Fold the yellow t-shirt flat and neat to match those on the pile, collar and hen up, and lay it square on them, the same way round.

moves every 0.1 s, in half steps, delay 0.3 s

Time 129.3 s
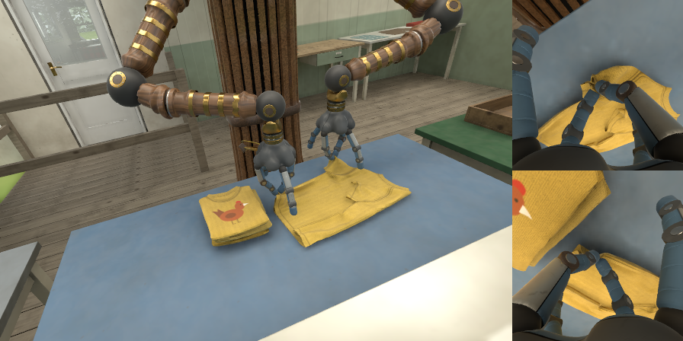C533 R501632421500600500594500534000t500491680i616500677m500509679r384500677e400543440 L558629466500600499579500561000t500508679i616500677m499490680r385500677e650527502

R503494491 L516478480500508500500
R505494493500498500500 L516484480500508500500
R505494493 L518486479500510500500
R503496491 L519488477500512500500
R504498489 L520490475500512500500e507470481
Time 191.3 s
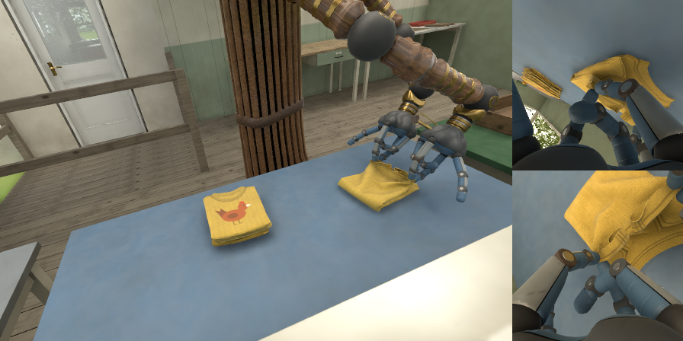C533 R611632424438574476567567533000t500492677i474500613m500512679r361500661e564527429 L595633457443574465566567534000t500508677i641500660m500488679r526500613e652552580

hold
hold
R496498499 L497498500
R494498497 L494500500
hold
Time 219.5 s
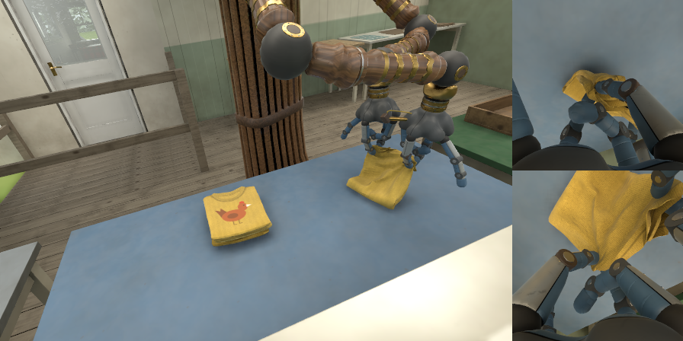C533 R605617423494599508585501553004t500492678i474500613m500516681r361500661e509523398 L588618451505599490584502554003t500509678i641500660m500486680r526500613e651541537

R476476487 L475476486499498499500
R476476484500498500500 L475478486
R476476484500498500500 L475478486
R475478486 L476478484
R483486492 L484486490499500499500
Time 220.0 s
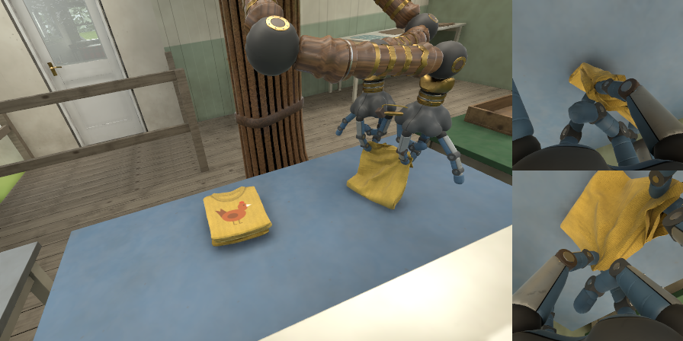C533 R599612419494599510585500553004t500492678i474500613m500516681r361500661e502521396 L582612446506599490584501554003t500509678i641500660m500486680r526500613e648540531

hold
L499498504500500500500
L501498504
hold
hold
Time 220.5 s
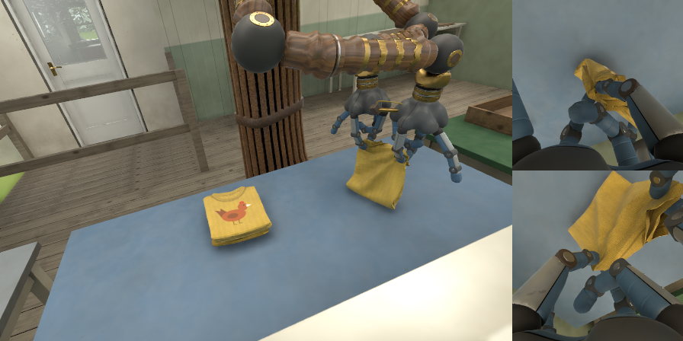C533 R594608416494599510584500554004t500492678i474500613m500516681r361500661e497519394 L577608443507599490584500555003t500509678i641500660m500486680r526500613e645539525

hold
hold
L501498504
hold
hold
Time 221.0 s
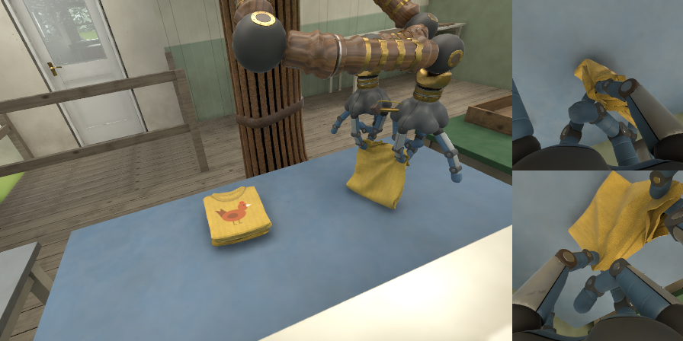C533 R594608416494599510584500554004t500492678i474500613m500516681r361500661e497519394 L577608443506599490584500555003t500509678i641500660m500486680r526500613e645539525

hold
hold
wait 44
R496490501 L496490501
R492480497 L492482497
R489476494500502500500 L490476496500502500500
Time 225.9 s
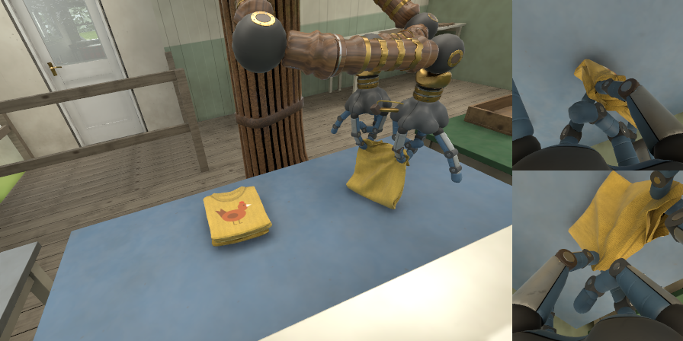C533 R594608416494599510584500554004t500492678i474500613m500516681r361500661e497519394 L577608443506599490584500555003t500509678i641500660m500486680r526500613e645539526

R489476494e492486492 L492476497
R490476493500504500500e492484492 L494476497500504500500
R490474493500506500500 L496474496500506500500
R490472493501506501500 L497472494500506500500
R490472493501506501500 L499474496500506500500
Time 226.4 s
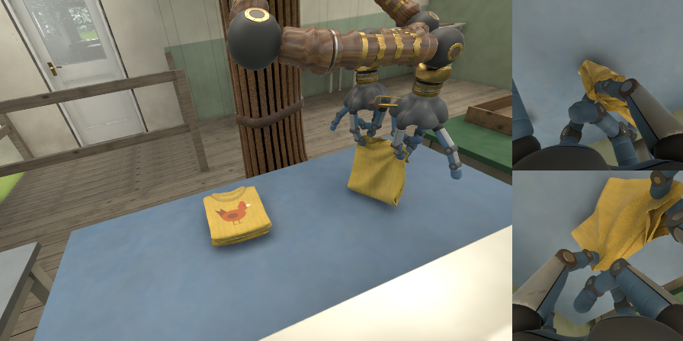C533 R592603414494599510585500553004t500492678i474500613m500516681r361500661e495516393 L575604442506599490584500554003t500509678i641500660m500486680r526500613e644538523

R493474490500508500500 L501474496500508500500e508480486
R494474492500508500500 L503472497500508500500e510478487
R496472493500510500500m500490495 L506472497500510500500
R497472492500512500500 L510474496500512500500
R497472489499514501500 L516472496500514500500
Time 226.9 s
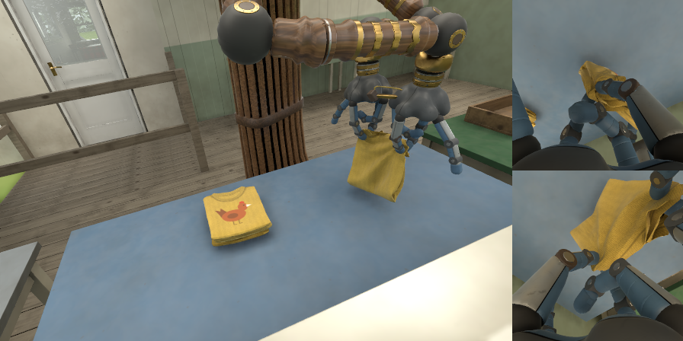C533 R590596411495599511588499547004t500492678i474500613m500516681r361500661e490513391 L575596440506599490588500548003t500509678i641500660m499486680r526500613e646533519

R499470487499518501500 L518470496500518500500
R499470487500522500500 L521472496500520500500
R499470487500522500500 L524472496500522500500
R499472487500524500500 L528472494500526500500
R501474487500526500500 L528474494500528500500
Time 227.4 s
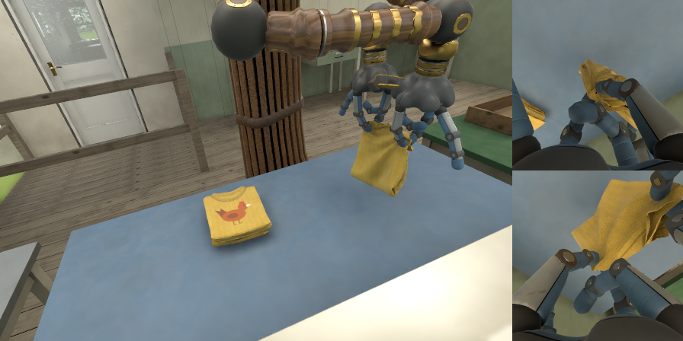C533 R589588407496599511594500534004t500492678i474500613m500515680r361500661e488511391 L578589438504599489594500535003t500509678i641500660m499486680r526500613e650527518

R500478489500528500500e496496499 L531476494499526501500
R500480489500528500500e496496499 L531480494500526500500
R503482492500526500500e497500500 L534484494500526500500
R503486494500526500500e500502500 L535486493500528500500
R504486496500528500500 L540486494500528500500
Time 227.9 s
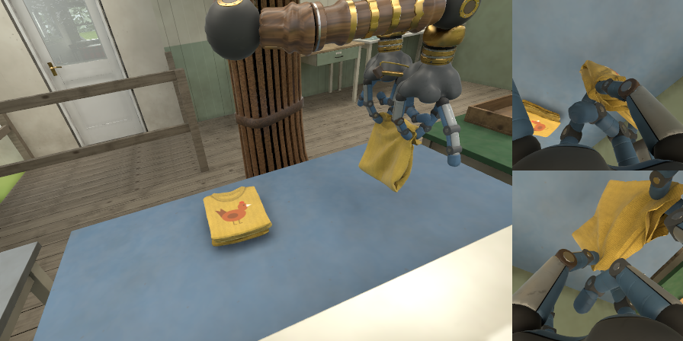C533 R589582403499599512600500510004t500492678i474500613m501515680r361500661e485510391 L586582435501599488599500511003t500509678i641500660m499486680r526500613e657520520

R508486497500530500500 L542488494499528501500
R511488500500530500500 L547488493499530501500e525472514
R514490503500530500500 L548488494500530500500
R514490503500530500500 L548490494500530500500
R514490503499530499500 L547492493500530500500
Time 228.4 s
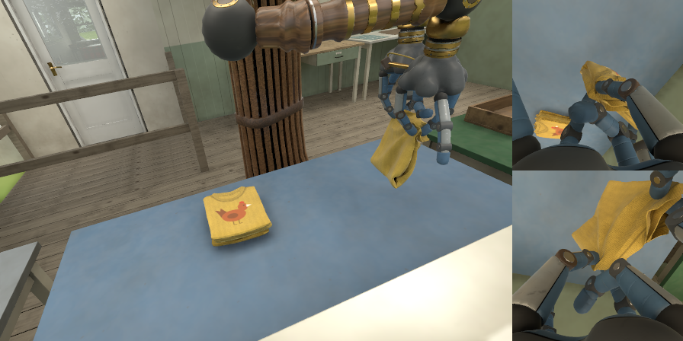C533 R591579401502599512598500483004t500492678i474500613m501515680r361500661e485511391 L597579433498599488599500484003t500509678i641500660m499486680r526500613e664513523

R514492506499528499500 L547492493500528500500
R516492507500528500500 L545492494499528499500
R516494507500528500500 L541494493499528499500
R514496508500526500500e513506501 L541496493500526500500
R513496510500524500500e513504501 L538496493500524500500
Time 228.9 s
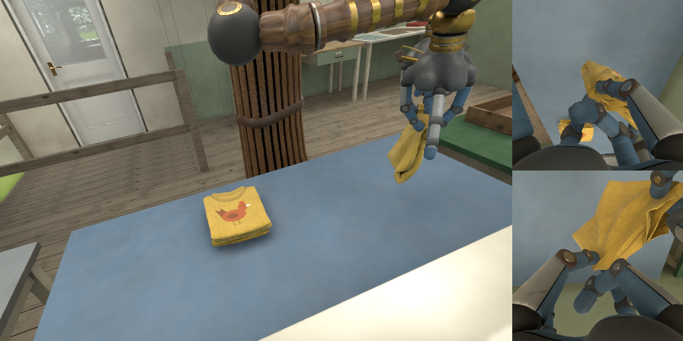C533 R595577401506599510590499456004t500492678i474500613m501515680r361500661e487515392 L610577430495599490590500456003t500508678i641500660m498486680r526500613e669508527

R511494508500522500500e514506503 L535496493500522500500
R513496510500522500500e514508503 L533496493500522500500
R514496508499522499500 L533496493497520500500
R514496508499520499500 L530496493497520500500
R513496510500520500500 L528496494500520500500
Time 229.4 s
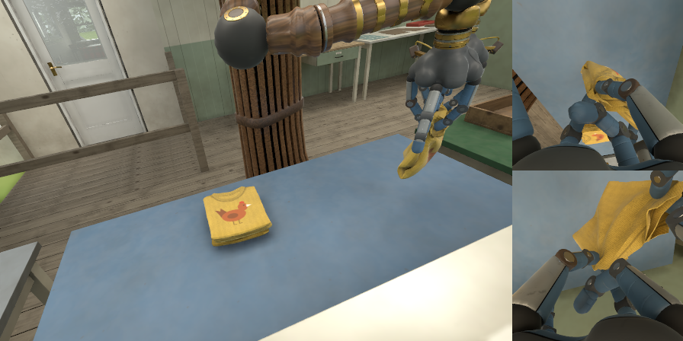C533 R599576402508599509577500436004t500492678i474500613m501515680r361500661e490516393 L620576427492599491577501436003t500508678i641500660m498486680r526500613e671504528

R511498511500518500500 L527496496500518500500
R513498510500516500500 L524496496500516500500
R513496510500516500500 L524498496499516499500e500486492
R511496511500516500500 L521498496499516499500
R510498510499514499500 L520498497500514500500
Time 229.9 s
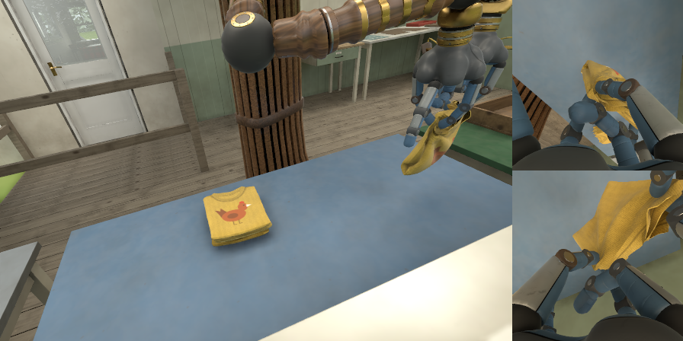C533 R603575404510599507563499422004t500492678i474500613m501515680r361500661e493519394 L628576425490599492563500423003t500508678i641500660m498486680r526500613e672502528

R510498510499512499500 L517498497500512500500
R507498507500508500500 L511496500
hold
L500498503
hold
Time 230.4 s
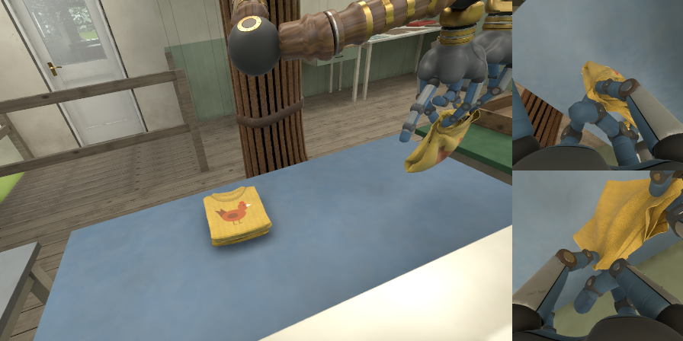C533 R606575406511599506552499415004t500492678i474500613m502515680r361500661e495521395 L634576423490599494553500415003t500508678i641500660m498486680r526500613e672499527

hold
hold
L500498503500502500500
hold
hold
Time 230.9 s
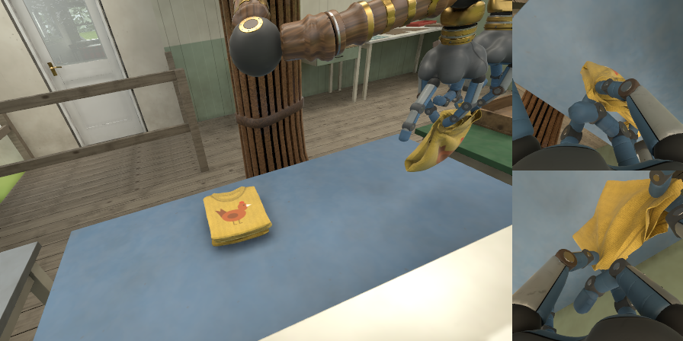C533 R606575406511599506552499414004t500492678i474500613m502515680r361500661e495521395 L634576423490599494553500415003t500508678i641500660m498486680r526500613e672499527

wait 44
B498497499
B494492497
B489485495
B483479492
B478472490
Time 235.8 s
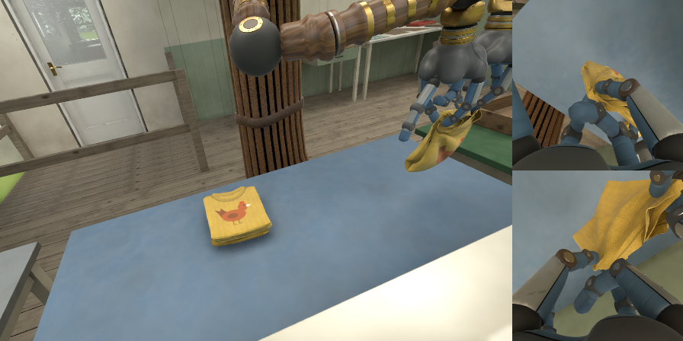C533 R605575405511599506552499414004t500492678i474500613m502515680r361500661e493521395 L633576422489599494552500415003t500508678i641500660m498486680r526500613e670499526

B474466488
B470461486
B466457484
B463454482
B461451481
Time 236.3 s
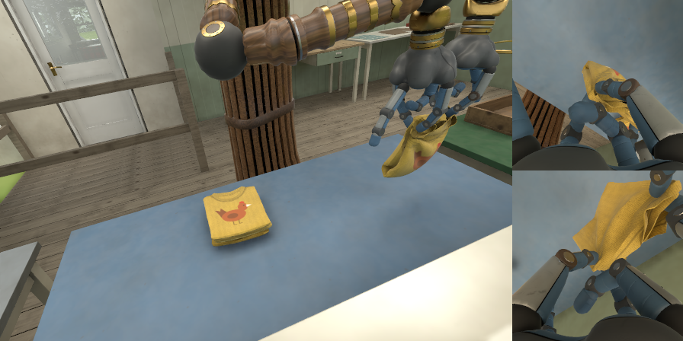C533 R581575400511599505549499413004t500492678i474500613m502515680r361500661e466520394 L610575416489599494549500413003t500508678i641500660m498486680r526500613e649499518

B459448481
L499498504 B458446480
B457446479
B457446479
B457446480
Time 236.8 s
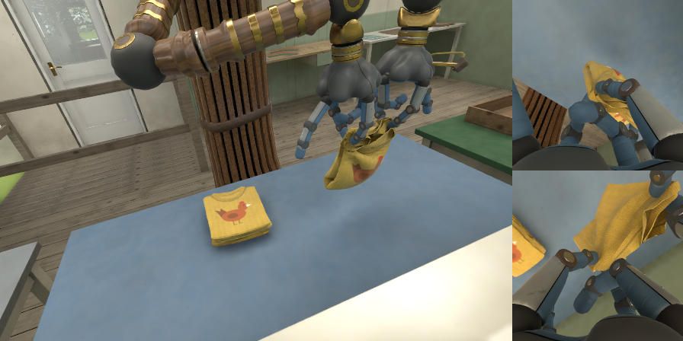C533 R542575393511599505543499410004t500492678i474500613m502515680r361500661e430521394 L571576407489599495543500410003t500508678i641500660m498486680r526500613e620499507

B459448481
B461451482
R502498504 B464454483
B467458484
B471462486
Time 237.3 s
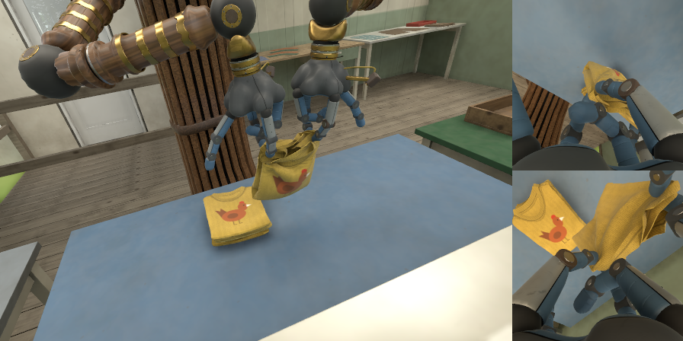C533 R487575388512599504535499406004t500492678i474500613m502515680r361500661e372521398 L517576399489599496535500406003t500508678i641500660m498486680r526500613e571499494

B475468488
B479473490
B484480492
B489486495
B494493497
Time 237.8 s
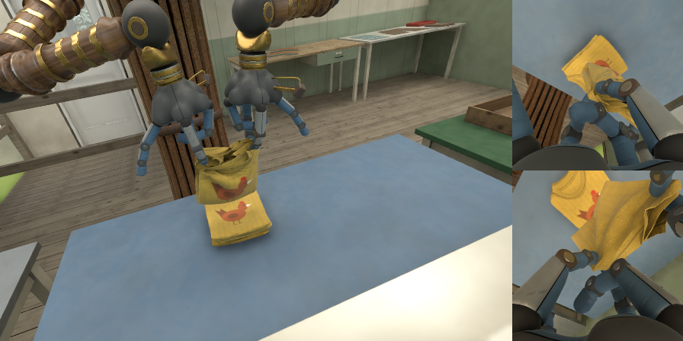C533 R451575386512599503530499405004t500492678i474500613m502515680r361500661e340521403 L483576396489599497530500405003t500508678i641500660m498486680r526500613e543499489

hold
hold
hold
hold
hold
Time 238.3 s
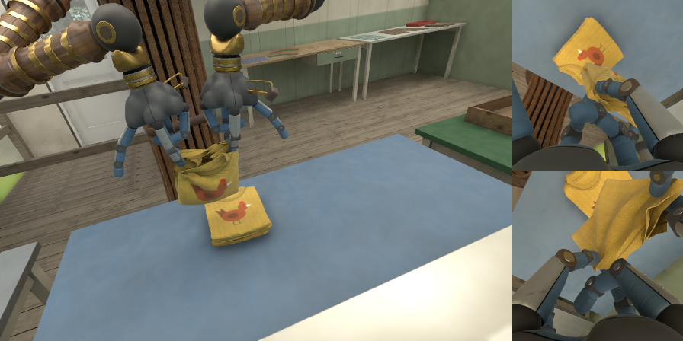C533 R443575387512599503529499404004t500492678i474500613m502515680r361500661e333521404 L474576396489599497529500404003t500508678i641500660m498486680r526500613e538499488

hold
hold
hold
hold
R511500497498500499500 L511498497497500501500
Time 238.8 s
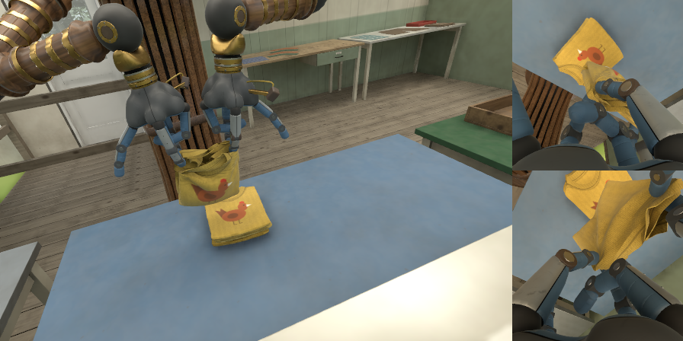C533 R443575387512599503529499404004t500492678i474500613m502515680r361500661e333521404 L474576396489599497529500404003t500508678i641500660m498486680r526500613e538499488

R516500489496500500500 L516498489494500499500
R520502486494500499500 L521498484494500499500
R521504484494500499500 L521500484494500499500
R522506483492502498500 L522500483492500498500
R525506482492502498500 L523502481490500497500
